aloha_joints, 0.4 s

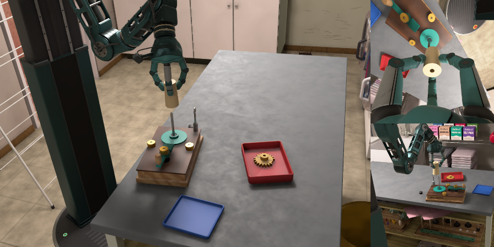R joints -17 15 116 -36 -106 -135, 458 50 227, 0 1 -100, -70 71 1, 31, tips 0 -24 152, 21 12 152, -21 12 151. Torso joints 821. Base. Camera 1246 -664 747, -61 59 -52, 73 68 -7
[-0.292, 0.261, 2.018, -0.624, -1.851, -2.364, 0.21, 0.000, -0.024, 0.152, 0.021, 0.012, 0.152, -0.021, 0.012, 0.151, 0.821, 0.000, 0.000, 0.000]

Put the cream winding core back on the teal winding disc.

[-0.253, 0.256, 1.987, -0.603, -1.801, -2.369, 0.11, 0.000, -0.013, 0.147, 0.007, 0.002, 0.145, -0.008, 0.004, 0.145, 0.821, 0.000, 0.000, 0.000]
